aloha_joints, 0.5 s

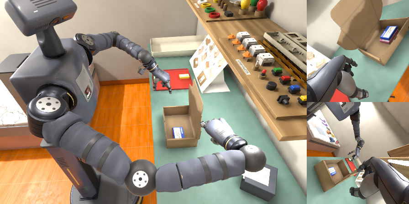R joints 68 32 -52 47 129 -100 -108, 595 -183 1070, 5 58 -81, -49 72 49, 32, tips 15 14 125, 15 80 126, 6 44 74, -10 40 66, -22 39 59. L joints 44 67 -58 128 48 -60 38, 455 221 969, 0 1 -100, -91 41 0, 54, tips 15 0 125, 15 -95 126, 6 -44 74, -10 -40 66, -21 -39 59. Torso joints 764. Base. Camera 379 -629 1664, 2 74 -68, 100 -6 -4
[0.764, 1.174, -1.019, 2.240, 0.835, -1.055, 0.659, 0.56, 0.015, 0.000, 0.125, 0.015, -0.095, 0.126, 0.006, -0.044, 0.074, -0.010, -0.040, 0.066, -0.021, -0.039, 0.059, 1.179, 0.566, -0.906, 0.829, 2.247, -1.740, -1.889, 0.34, 0.015, 0.014, 0.125, 0.015, 0.080, 0.126, 0.006, 0.044, 0.074, -0.010, 0.040, 0.066, -0.022, 0.039, 0.059, 0.764, 0.000, 0.000, 0.000]

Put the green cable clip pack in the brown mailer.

[0.756, 1.423, -1.016, 2.028, 1.523, -0.765, -0.284, 0.63, 0.015, 0.005, 0.125, 0.015, -0.099, 0.126, 0.006, -0.044, 0.073, -0.010, -0.040, 0.065, -0.021, -0.040, 0.059, 1.180, 0.566, -0.906, 0.829, 2.247, -1.739, -1.889, 0.34, 0.015, 0.015, 0.125, 0.015, 0.080, 0.126, 0.006, 0.044, 0.073, -0.010, 0.040, 0.066, -0.021, 0.039, 0.058, 0.764, 0.000, 0.000, 0.000]
